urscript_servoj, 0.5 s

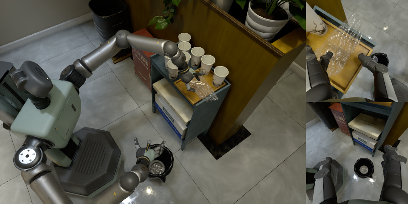R joints 76 40 -59 99 -67 22 157, 553 -11 817, -1 81 -59, 100 -4 -7, 126, tips 0 -75 145, 23 74 147, 0 74 147, -23 74 147. L joints 119 43 -112 67 -67 12 -169, 749 361 860, 49 -9 -86, -28 -96 -6, 64, tips 0 12 145, 23 -104 128, 0 -70 147, -23 -104 128. Torso joints 444. Camera 665 -398 1859, -12 52 -85, 98 20 -1
servoj([1.3200, 0.7066, -1.0249, 1.7203, -1.1688, 0.3764, 2.7342]) # right
rq_move(0) # right
set_thumb([0.000, -0.075, 0.145]) # right
set_index([0.023, 0.074, 0.147]) # right
set_middle([0.000, 0.074, 0.147]) # right
set_ring([-0.023, 0.074, 0.147]) # right
servoj([2.0766, 0.7471, -1.9482, 1.1766, -1.1616, 0.2174, -2.9494]) # left
rq_move(125) # left
set_thumb([0.000, 0.012, 0.145]) # left
set_index([0.023, -0.104, 0.128]) # left
set_middle([0.000, -0.070, 0.147]) # left
set_ring([-0.023, -0.104, 0.128]) # left
set_torso([0.444])

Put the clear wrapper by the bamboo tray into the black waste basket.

servoj([1.9868, 0.7647, -1.9566, 1.1767, -1.0716, 0.1825, -2.9576]) # left
set_index([0.023, -0.105, 0.126]) # left
set_ring([-0.023, -0.106, 0.126]) # left
